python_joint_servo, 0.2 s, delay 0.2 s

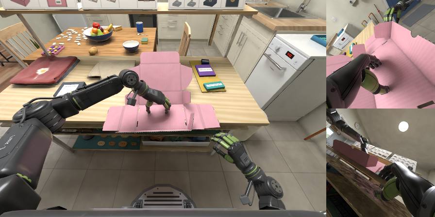R joints -32 9 24 112 124 -57 -102, 329 -232 779, 70 53 -47, 38 28 88, 42, tips 15 18 124, 21 75 126, 4 75 125, -12 76 122, -28 78 110. L joints 70 30 -76 87 94 -62 -39, 486 27 817, 2 -1 -100, -3 100 -1, 72, tips 14 -3 125, 21 -91 125, 4 -91 125, -12 -92 122, -27 -91 109. Torso joints 338. Base. Head 0 50. Camera 95 0 1303, 64 0 -77, 0 -100 0
right.servo_j([-0.559, 0.157, 0.426, 1.952, 2.165, -0.999, -1.772])
right.gripper.move(0.042)
right.move_thumb(0.015, 0.018, 0.124)
right.move_index(0.021, 0.075, 0.126)
right.move_middle(0.004, 0.075, 0.125)
right.move_ring(-0.012, 0.076, 0.122)
right.move_little(-0.028, 0.078, 0.110)
left.servo_j([1.220, 0.522, -1.321, 1.516, 1.645, -1.079, -0.684])
left.gripper.move(0.072)
left.move_thumb(0.014, -0.003, 0.125)
left.move_index(0.021, -0.091, 0.125)
left.move_middle(0.004, -0.091, 0.125)
left.move_ring(-0.012, -0.092, 0.122)
left.move_little(-0.027, -0.091, 0.109)
torso.move(0.338)
base.move(0.000, 0.000, 0.000)
head.move(0.000, 0.873)

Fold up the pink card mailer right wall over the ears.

right.servo_j([-0.436, 0.169, 0.343, 1.738, 2.309, -1.041, -1.985])
right.gripper.move(0.041)
right.move_thumb(0.015, 0.019, 0.124)
right.move_index(0.021, 0.075, 0.125)
right.move_little(-0.028, 0.077, 0.109)
left.servo_j([1.195, 0.530, -1.323, 1.514, 1.648, -1.061, -0.700])
left.gripper.move(0.058)
left.move_thumb(0.018, -0.007, 0.125)
left.move_middle(0.004, -0.091, 0.126)
left.move_little(-0.028, -0.092, 0.108)
